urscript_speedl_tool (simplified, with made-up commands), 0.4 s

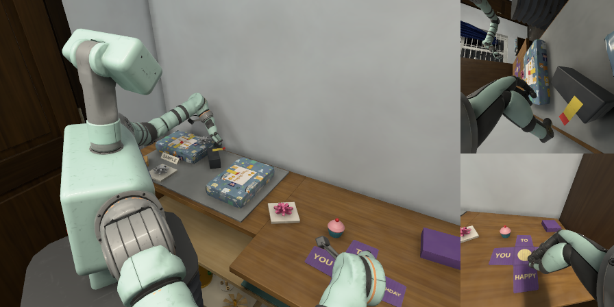R 237 590 478, -22 83 51, 92 0 40, 0, tips 10 33 104, 18 39 104, 3 41 105. L -75 642 1211, 47 87 13, -22 -2 98, 31, tips 13 -6 96, 14 -63 92, 5 -37 63. Base. Camera 750, -3 50 86, 100 5 0

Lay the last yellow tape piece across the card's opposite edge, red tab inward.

right: speedl(in_tool([0.000, 0.000, 0.000, 0.00, 0.00, 0.00]), a=5)
right: rq_move(254)
right: set_thumb([0.000, 0.000, 0.000])
right: set_index([0.000, 0.000, 0.000])
right: set_middle([0.000, 0.000, 0.000])
left: speedl(in_tool([0.027, 0.048, 0.030, 0.11, -0.15, 0.06]), a=5)
left: rq_move(195)
left: set_thumb([0.002, -0.021, -0.001])
left: set_index([0.003, 0.019, -0.003])
left: set_middle([0.000, 0.000, -0.006])
set_base([0.000, 0.000, 0.000])
